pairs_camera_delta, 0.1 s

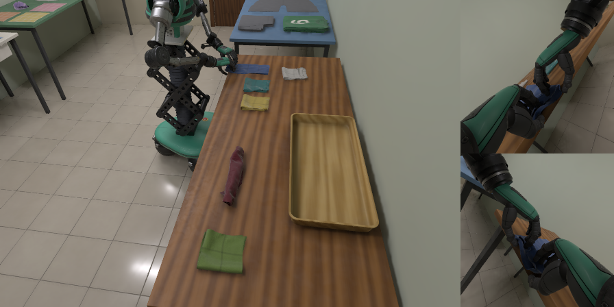R -11 -514 1940, 41 52 75, 76 -65 4, 30, tips 15 26 124, 21 70 125, 4 72 125, -12 69 122, -28 71 109. L 0 -565 1998, 35 87 33, -61 -6 79, 15, tips 17 -38 121, 21 -66 124, 4 -70 124, -12 -69 122, -28 -71 110. Base. Camera 1680, -3 -75 -66

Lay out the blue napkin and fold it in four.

R: position x=-2 y=-1 z=+1 rotation rx=+0.9 ry=+1.0 rz=-1.2 grip=-6 thumb thumb_x=+0 thumb_y=+2 thumb_z=+0 index index_x=+0 index_y=-4 index_z=+0 middle middle_x=+0 middle_y=-5 middle_z=+0 ring ring_x=+0 ring_y=-2 ring_z=+0 little little_x=+0 little_y=-2 little_z=+0 | L: position x=-1 y=+1 z=-1 rotation rx=-1.4 ry=+1.1 rz=-1.1 grip=-14 thumb thumb_x=+0 thumb_y=-8 thumb_z=-3 index index_x=+0 index_y=+9 index_z=-1 middle middle_x=+0 middle_y=+5 middle_z=+0 ring ring_x=+0 ring_y=+4 ring_z=+0 little little_x=+0 little_y=+4 little_z=+0 | base forward=+0 left=+0 turn_left=+0.0
